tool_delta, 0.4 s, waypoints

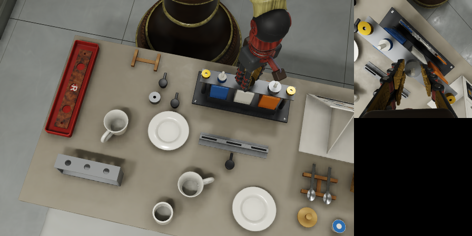R 207 1063 507, 0 100 0, 85 0 53, 34. Camera 1221, 0 94 34, 100 0 0

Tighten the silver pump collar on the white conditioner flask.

R500500499500500507515
